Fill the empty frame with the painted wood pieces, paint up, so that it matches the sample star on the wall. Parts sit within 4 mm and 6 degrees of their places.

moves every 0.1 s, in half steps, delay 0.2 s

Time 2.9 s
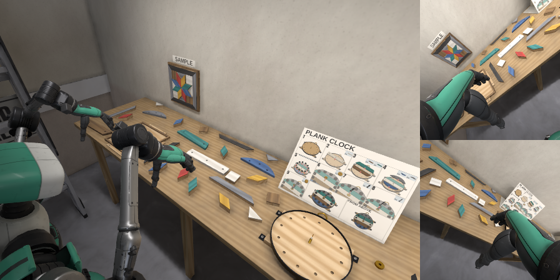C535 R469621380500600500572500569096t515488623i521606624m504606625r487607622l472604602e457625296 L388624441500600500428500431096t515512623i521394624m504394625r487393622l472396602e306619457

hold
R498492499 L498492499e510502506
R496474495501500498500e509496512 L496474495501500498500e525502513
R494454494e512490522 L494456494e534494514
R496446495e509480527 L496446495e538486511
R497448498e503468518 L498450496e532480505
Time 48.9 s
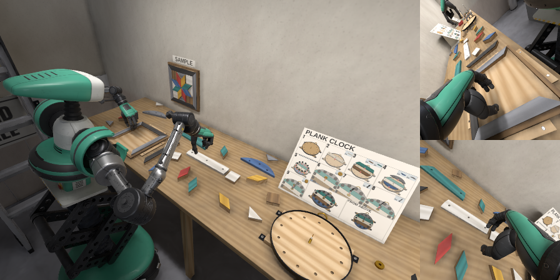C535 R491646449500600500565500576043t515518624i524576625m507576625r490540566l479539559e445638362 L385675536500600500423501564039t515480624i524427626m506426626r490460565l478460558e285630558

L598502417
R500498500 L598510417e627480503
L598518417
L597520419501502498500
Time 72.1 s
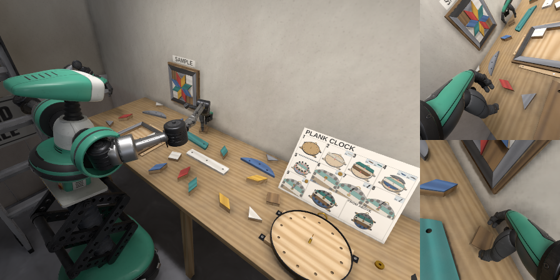C535 R492681555500600500512500599067t515506625i524588626m506588626r490540566l478539559e465629451 L332646586500600500405500467036t515479625i524428626m506428625r490460566l478460559e253633530

R500520500502500501500t500504500i500496500m500495500
R500514500m500495500
R501506498t500504500i500496500m500495500
Rt500503500i500496500m500495500
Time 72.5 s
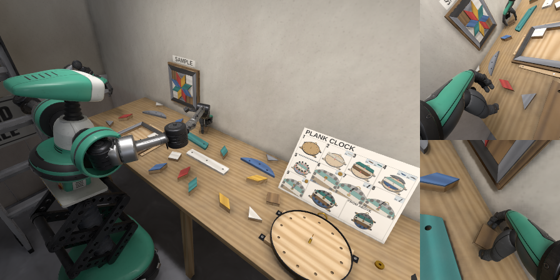C535 R492686555500600501512499599062t515508625i524585626m506584626r490540566l478539559e466632451 L332646586500600500405500467036t515479625i524428626m506428625r490460566l478460559e253633530

Rt500503500i500496500m500494500
Rt500503500i500495500m500494500
Rt500499500i500495500m500500499
Ri500495499
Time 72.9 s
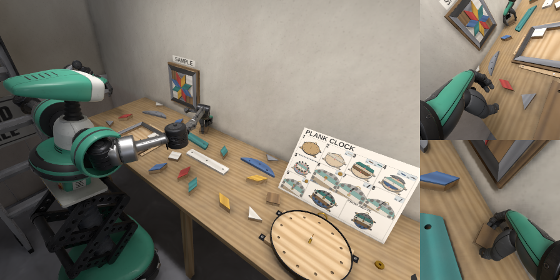C535 R492687555500600501512499599054t515511625i524580626m506579626r490540566l478539559e466632450 L332646586500600500405500467036t515479625i524428626m506428625r490460566l478460559e253633530

Rt500502499i500499499m500498499
Rt500508500i500498500m500495500r500501499l501500499
Rt501513499i499496500m500493499r500500497l501500497
Rt501513499i499495500
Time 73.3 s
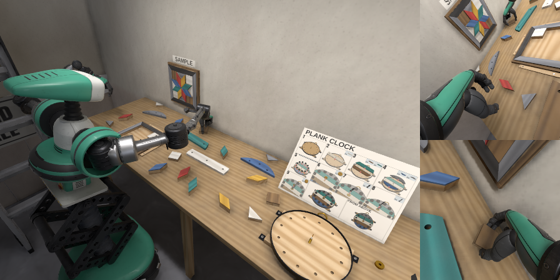C535 R492687555500600501512499599053t515510624i524578625m506578625r490540566l478539559e466632450 L332646586500600500405500467036t515479625i524428626m506428625r490460566l478460559e253633530

R500498500t500513499i499493499m500492498r500500497l500500497
R500490500r500500497
R498478499r500500497l500501498e500482500
R498462496r500500497l501501498
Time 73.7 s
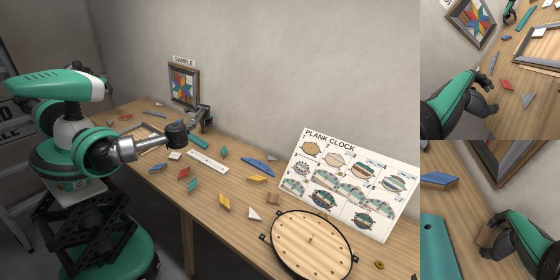C535 R492686555500600501512499599051t515511624i524577625m506577625r490540562l479540556e466632450 L332646586500600500405500467036t515479625i524428626m506428625r490460566l478460559e253633530

R491452492500502500500
R472452485500504500500r500501497l500501498
R449460480500506500500
R420472481500510500500
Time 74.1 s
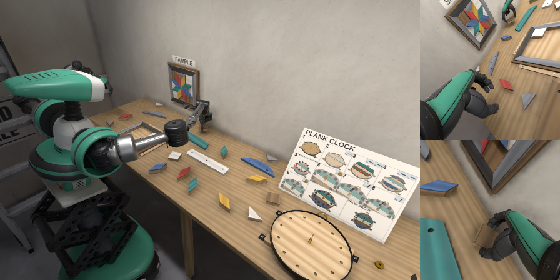C535 R490679554500600501513499599051t515511625i524577625m506577625r490540559l479541553e466628449 L332646586500600500405500467036t515479625i524428626m506428625r490460566l478460559e253633531

R393480486498514499500r499501499l500501499e501458475
R374486491497518501500e494454487
R367486496499520502500e487454506
R365486499499522502500r500501499e482456522
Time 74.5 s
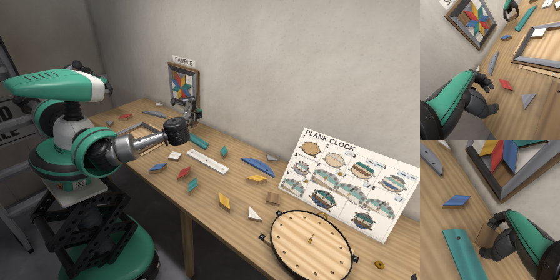C535 R472673550501600500521499598051t515511625i524577625m506577625r490541557l478542552e468621442 L332646586500600500405500467036t515479625i524428626m506428625r490460566l478460559e253633531

R366486500500522500500e475460534
R365494499500522500500e468462544
R365500499499522502500e462468554
R365506499499522502500e456476564
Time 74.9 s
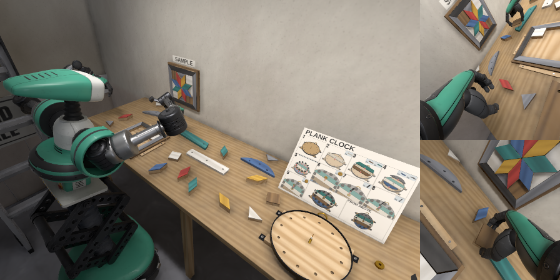C535 R444671549501600500536500593051t515511625i524577625m506577625r490542556l478542551e464611445 L332646586500600500405500467036t515479625i524428626m506428625r490460566l478460559e253633530

R366516500500522500500e447480571
R366516500502522501500e438482574
R367520498499520502500e429490578
R374518498499520502500e423496575
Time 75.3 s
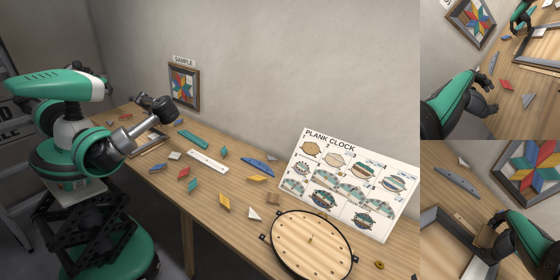C535 R416673549501600500550500586051t515511625i524577625m506577625r490542556l478542551e455606458 L332646586500600500405500467036t515479625i524428626m506428625r490460566l478460559e253633531

R390516500500518500500
R418512499500512500500
R449508499500508500500e468514530
R475502499e489514514
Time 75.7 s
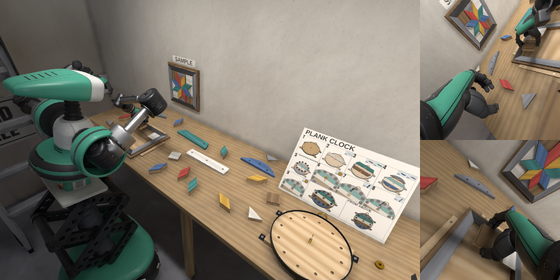C535 R392677549500600500562500579051t515511625i524577625m506577625r490542556l478542551e440604473 L332646586500600500405500467036t515479625i524428626m506428625r490460566l478460559e253633530

hold
hold
hold
hold
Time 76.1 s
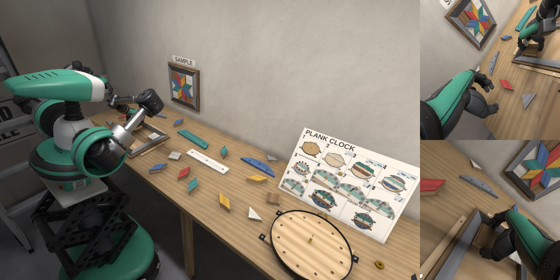C535 R387678548500600500564500577051t515511625i524577625m506577625r490542556l478542551e435606477 L332646586500600500405500467036t515479625i524428626m506428625r490460566l478460559e253633531

hold
R503504499
R506508499e514518499
R506510499e514526504
R503512499e509526505
R501516498e505516503
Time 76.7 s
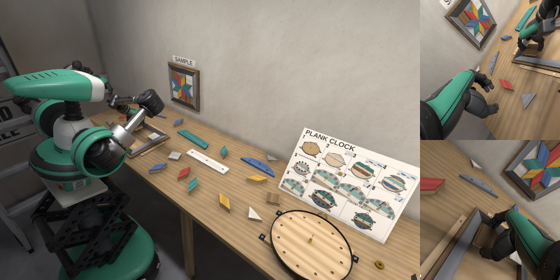C535 R387679548500600500563500577051t515511625i524577625m506577625r490542556l478542551e436608477 L332646586500600500405500467036t515479625i524428626m506428625r490460566l478460559e253633531

R500520500
R500520500
R497518501e503524507
R496514502e502528508
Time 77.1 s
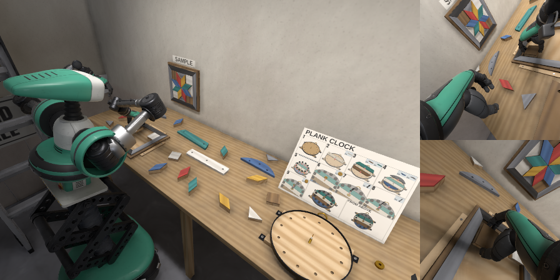C535 R388682548500600499563500577051t515511625i524577625m506577625r490542556l478542551e438612478 L332646586500600500405500467036t515479625i524428626m506428625r490460566l478460559e253633530

R496512502e504524505
hold
hold
hold
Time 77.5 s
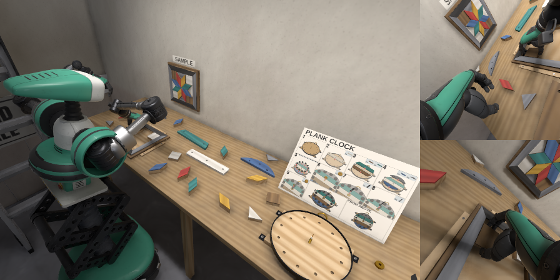C535 R387685549500600499564500577051t515511625i524577625m506577625r490542556l478542551e438616479 L332646586500600500405500467036t515479625i524428626m506428625r490460566l478460559e253633530

hold
R500502500t501509500i500496500m500494499e501510503
Rt500503500i500499500m500498500e507516500
Rt500499500i500501500m500501500
Ri500502500m500502500
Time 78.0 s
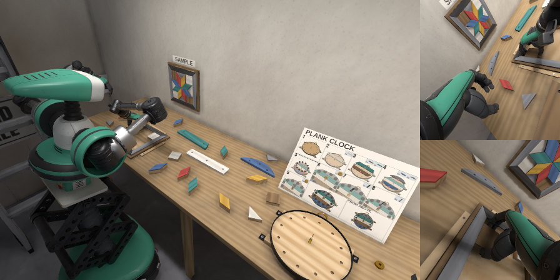C535 R387686549500600500563500577051t515511625i524577625m506577625r490542556l478542551e438617479 L332646586500600500405500467036t515479625i524428626m506428625r490460566l478460559e253633530

Rt500499500i500502500m500502500
Rt500498500i500503500m500503500
Rt500495500i500507500m500509500r500499501l500499501
R501498498502500497500i500507500m500511500r500497503
R498492496513500490500t500499500m500513500r500499506l500499503e502508501
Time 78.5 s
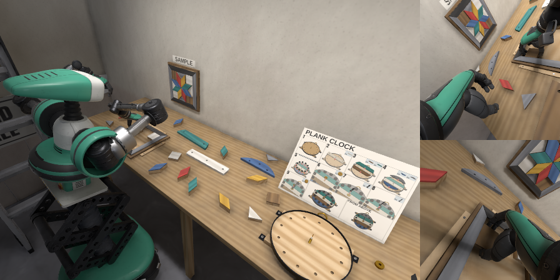C535 R387686549500600500563500577056t515508625i524580625m506578625r490542556l478542551e439619479 L332646586500600500405500467036t515479625i524428626m506428625r490460566l478460559e253633530

R496486495524500484500t500502500m500509500r500500505l501498506e501512503
R494484494527500479500m500503500r500499503e496518507
R498488496524500480500m500497500r500500502l500500503e492520509
R503494507515500488500m500496500r500500502l500500502e500520504
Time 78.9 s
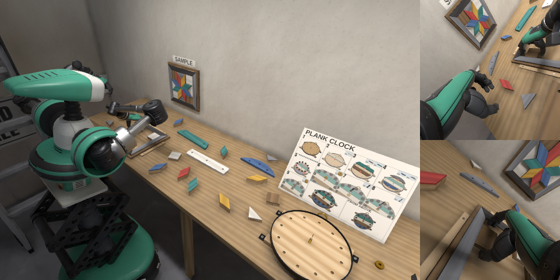C535 R387684548506599508563489577068t515506625i524586625m506590625r490540562l478540555e439620480 L332646586500600500405500467036t515479625i524428626m506428625r490460566l478460559e253633530

R514500516r500500502e504520500
R520500521r500500502e508520498
R516500519e508518498
R512500515
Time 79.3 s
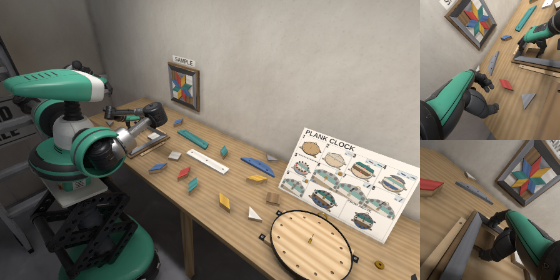C535 R388683550516597520561475575065t515507625i524587625m506588625r490540564l478540559e438624481 L332646586500600500405500467036t515479625i524428626m506428625r490460566l478460559e253633530

R508498510
R500498500
R494494494
R494480494
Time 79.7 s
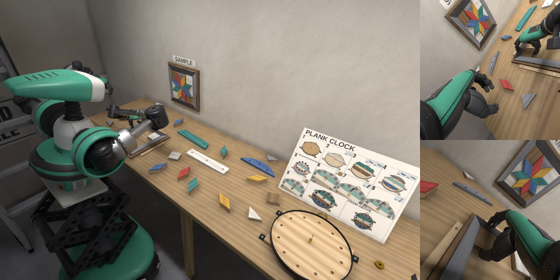C535 R391683553516597519561475575065t515507625i524587625m506587625r490540566l478540559e440626480 L332646586500600500405500467036t515479625i524428626m506428625r490460566l478460559e253633531

R498474496
R501482498
R500492500
hold
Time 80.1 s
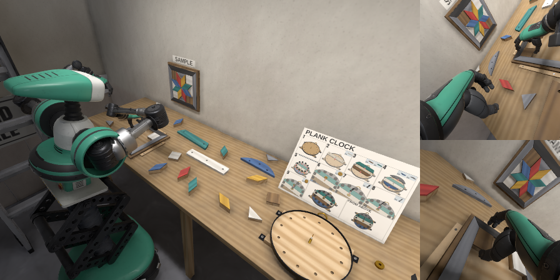C535 R390680553516597520561475575065t515507625i524587625m506587625r490540566l478540559e440625480 L332646586500600500405500467036t515479625i524428626m506428625r490460566l478460559e253633531

hold
R500494500
R500488500499500502500
R502478501492500505500
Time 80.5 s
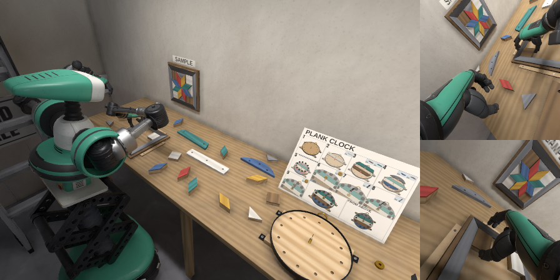C535 R390679553516597520561475575065t515507625i524587625m506587625r490540566l478540559e440625480 L332646586500600500405500467036t515479625i524428626m506428625r490460566l478460559e253633531

R503472502487500510500
R503468502481500516500
R503470502477500519500
R502476501481500516500
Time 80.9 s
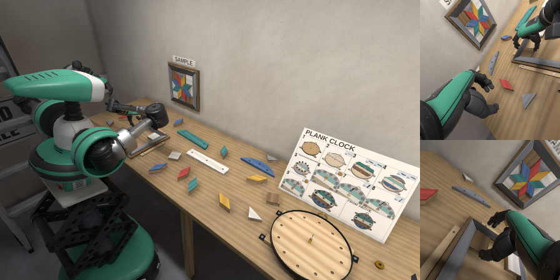C535 R390675553512598515562481576065t515507625i524587625m506587625r490540566l478540559e440624479 L332646586500600500405500467036t515479625i524428626m506428625r490460566l478460559e253633531

R502486501485500512500e501496498
R502494501
hold
hold
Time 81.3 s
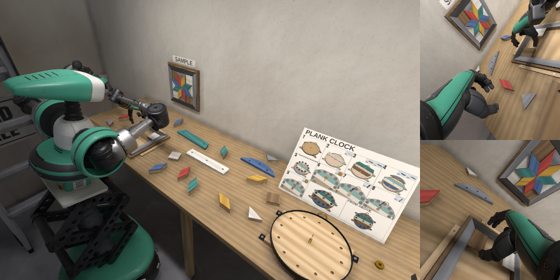C535 R390670553501600501563499577065t515507625i524587625m506587625r490540566l478540559e441624479 L332646586500600500405500467036t515479625i524428626m506428625r490460566l478460559e253633531

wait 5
B500499500
B500494500
R501500498 B500487500
B499480500
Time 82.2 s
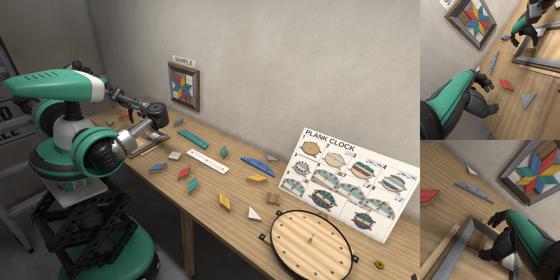C535 R390670553500600500563500577065t515507625i524587625m506587625r490540566l478540559e441623478 L332646586500600500405500467036t515479625i524428626m506428625r490460566l478460559e253633530

B499474500
B499467500
B499461500
B498455500
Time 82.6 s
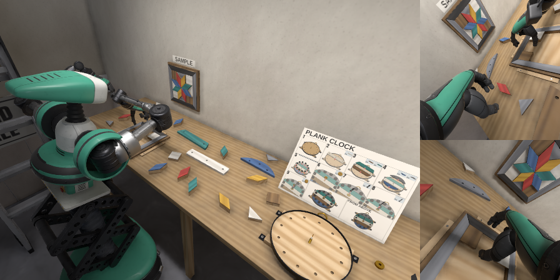C535 R396670547500600500563500577065t515507625i524587625m506587625r490540566l478540559e447623473 L338646581500600500405500467036t515479625i524428626m506428625r490460566l478460559e259633525

B498450500
B498445500
B497440500
B497436500
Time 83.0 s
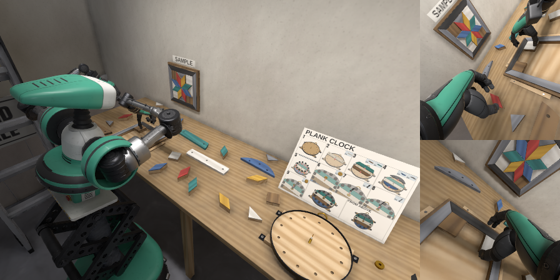C535 R409670535500600500563500577065t515507625i524587625m506587625r490540566l478540559e460623461 L351646569500600500405500467036t515479625i524428626m506428625r490460566l478460559e272633513

B497433500
B498430500
B497427499
B497425499
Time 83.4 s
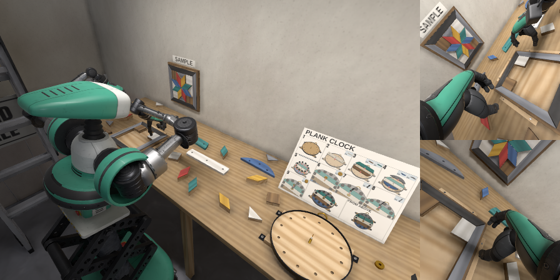C535 R428670517500600500563500577065t515507625i524587625m506587625r490540566l478540559e479623443 L370646551500600500405500467036t515479625i524428626m506428625r490460566l478460559e291633495

B497425500
B497424500
B497425500
B497426500
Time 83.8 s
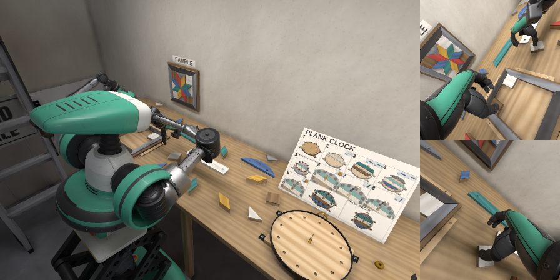C535 R451670496500600500563500577065t515507625i524587625m506587625r490540566l478540559e502623422 L393646530500600500405500468036t515479625i524428626m506428625r490460566l478460559e314633474

B497427500
B497429500
B498432500
B498436499
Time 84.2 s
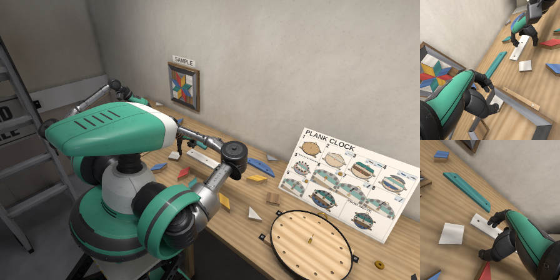C535 R474670475500600500563500577065t515507625i524587625m506587625r490540566l478540559e525623400 L416646508500600500405500468036t515479625i524428626m506428625r490460566l478460559e337633453

B498440500
B498445500
B498449500
B498455500
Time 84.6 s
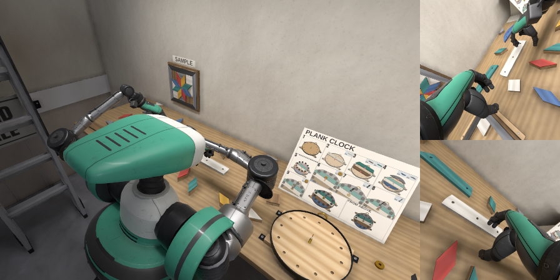C535 R494670456500600500564500577065t515507625i524587625m506587625r490540566l478540559e545623382 L436646490500600500405500468036t515479625i524428626m506428625r490460566l478460559e357633434

B498461500
B499467500
B499473500
B499480500
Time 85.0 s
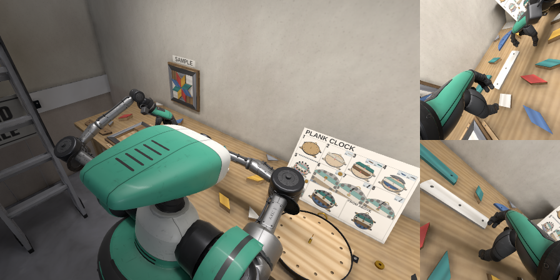C535 R508670443500600500563500577065t515507625i524587625m506587625r490540566l478540559e559623369 L450646476500600500405500468036t515479625i524428626m506428625r490460566l478460559e371633421

B499487499
B500494500
hold
hold
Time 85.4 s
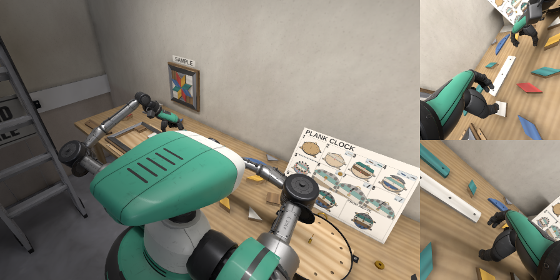C535 R515670436500600500564500577065t515507625i524587625m506587625r490540566l478540559e565623362 L457646470500600500405500468036t515479625i524428626m506428625r490460566l478460559e377633415

hold
hold
R510496487 L515502491500496500500t500501500m500499500
R522494476 L529508483500492500500t500502500i500498500m500498500
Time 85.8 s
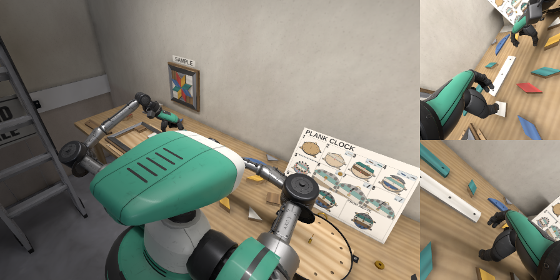C535 R515670437500600500563500577065t515507625i524587625m506587625r490540566l478540559e566623362 L456646471500600500405500468036t515479625i524428626m506428625r490460566l478460559e378633415

R542490458 L554514470500488500500t500503500i500497500m500497500
R559486438 L577520458500482500500t500501500i500498500m500499500
R574482421e573492423 L598526447500476500500t500505500i500495500m500495500
R584480413e573490408 L607528441500474500500t500502500i500499500m500499500
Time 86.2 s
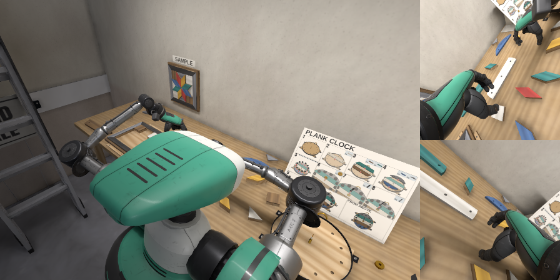C535 R519669432500600500563499577065t515507625i524587625m506587625r490540566l478540559e571623358 L462648467500600500407500463040t515480625i524426626m506426625r490460566l478460559e378633415

R588478411 L610530439500472500500t500506500i500494500m500494500
R586478410 L610530439500472500500t500502500i500499500m500499500
R587480408 L612532440500472500500t500506500i500494500m500494500
R587480408497500501500e543504369 L612530440500472500500t500502500i500499500m500499500
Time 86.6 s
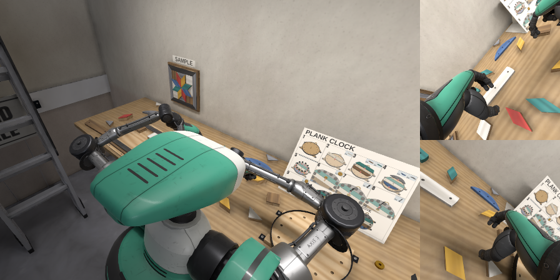C535 R536665415500600501564499577065t515507625i524587625m506587625r490540566l478540559e586622340 L484654456500600500415500447047t515484625i524422626m506422626r490460566l478460559e385632425

R587480408e531504362 L610532439500472500500t500506500i500494500m500494500e625496575
R587478408e516510360 L610530439501472498500t500502500i500498500m500498500
R587478408e503516354 L610530439501472498500t500505500i500495500m500495500
R586478410e487514353 L611530437500472500500
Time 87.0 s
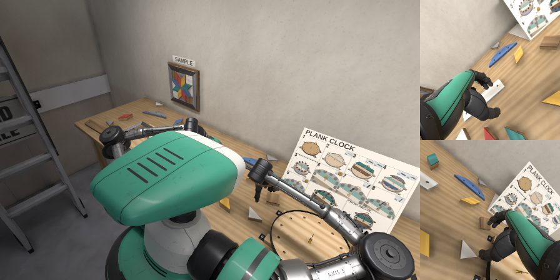C535 R554661396500600501563499577065t515507625i524587625m506587625r490540566l478540559e595624313 L507660444500600500428499431057t515489625i524417626m507418626r490460566l478460559e408631442

R586478410 L610532439500472500500m500497500
R585478407 L610532439500472500500
R585480407 L610532439500472500500
R586480410 L610530439501474498500e649504460
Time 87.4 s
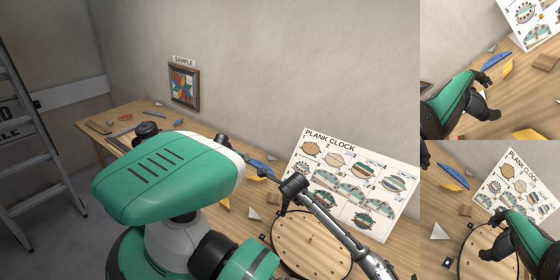C535 R572656377500600501563499577065t515507625i524587625m506587625r490540566l478540559e593627282 L530667432500600500443500418066t515494625i524413626m507413626r490460566l478460559e441631449

R586480410 L608530442503474499500e638502447
R586480410499500502500 L605530447501474498500e623492437
R584480409 L593528463501480498500e596486439
R583478410 L575522481501486498500e568490450
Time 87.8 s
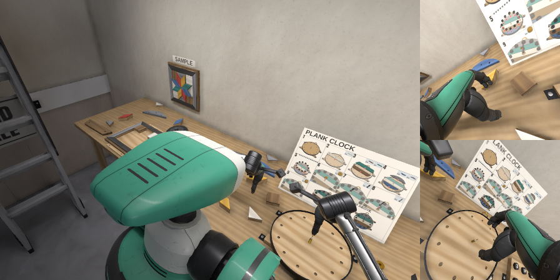C535 R590652358500600501563499577065t515507625i524587625m506587625r490540566l478540559e581632258 L554674420499600500460500408067t515494625i524413626m507412626r490460566l478460559e472632442

R576480418 L550518498499492497500e540500469
R567484429 L528512508498496499500
R548488449 L511504509
R530492467
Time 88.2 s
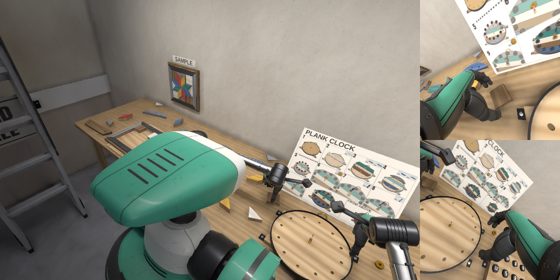C535 R607648340499600501563500577065t515507625i524587625m506587625r490540566l478540559e570635247 L570679414500600500472500404067t515494625i524413626m507412626r490460566l478460559e488631431

R515496483
hold
hold
hold
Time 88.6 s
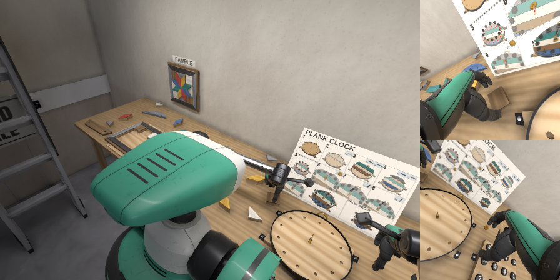C535 R615646332500600501563499577065t515507625i524587625m506587625r490540566l478540559e567635244 L571679415500600500472500404067t515494625i524413626m507412626r490460566l478460559e489631430

hold
L500504500
L500508500
L500516500
L500524500
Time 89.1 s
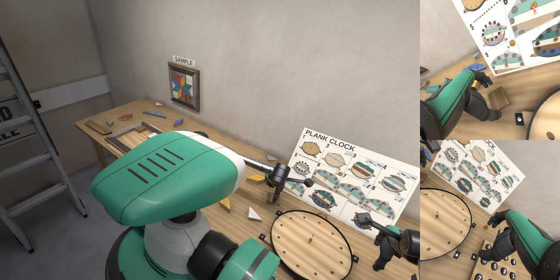C535 R615646332500600501563500577065t515507625i524587625m506587625r490540566l478540559e567635244 L571680416500600500472500404067t515494625i524413626m507412626r490460566l478460559e489631430

L500528500501498498500
L498526499i500502500m500503500
L498520499t500498500i500504500m500505500
L500514500m500505500
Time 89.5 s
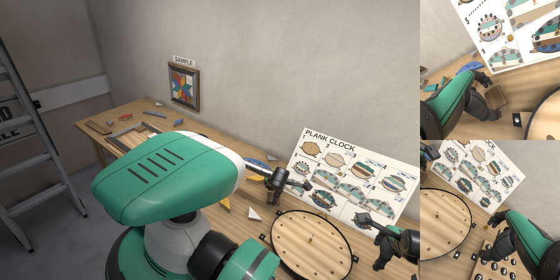C535 R615646332500600501563500577065t515507625i524587625m506587625r490540566l478540559e567635244 L571685416500600500473500404066t515494625i524413626m507412626r490460566l478460559e489634430

Li500504500m500505500
Lt500498500i500504500m500505500
Li500505500m500505500
Lt500498500i500505500m500506500
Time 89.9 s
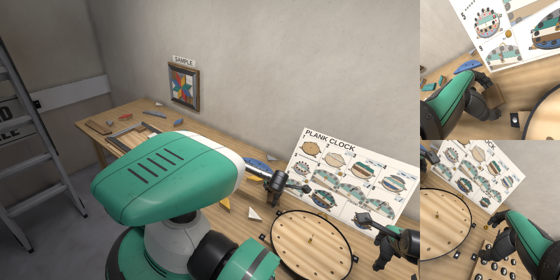C535 R615646332500600501563500577065t515507625i524587625m506587625r490540566l478540559e567635244 L571688416500600500473500404059t515492625i524418626m507419626r490460566l478460559e489635430

Lt500498500i500505500m500506500
Lt500502500i500506500m500501500
Li500506499
Lt500498500i500501500m500503499
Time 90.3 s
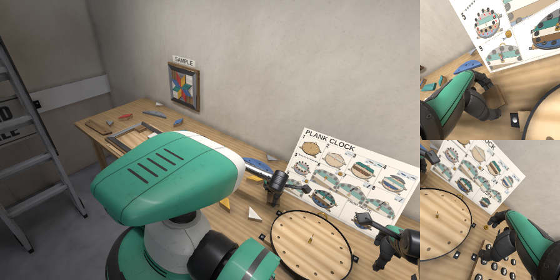C535 R615646332500600501563500577065t515507625i524587625m506587625r490540566l478540559e567635244 L571688416500600500473500404053t515492625i524424626m507424626r490460566l478460559e489635430

Lt501491500i500501500m500505499r500500498l501500499
Lt501486499i499503499m500507498r500500497l501500497
Li499504499r500500497
L498490499t501488499i499506499m499507498r500500497l501500498
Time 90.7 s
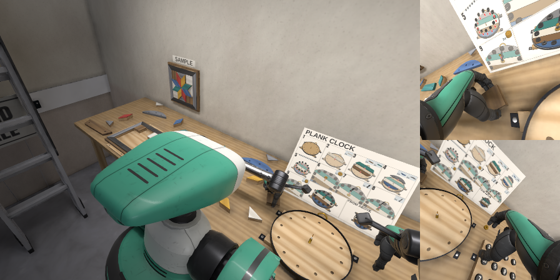C535 R615646332500600501563500577065t515507625i524587625m506587625r490540566l478540559e567635244 L571688416500600500473500404052t515492625i524425626m507425625r490460565l479460559e489635430

L498478499t500488499r500500497l500500498
L497462498r500500497l500500498
L493450496r500500497l500500498
L481450488e492474505
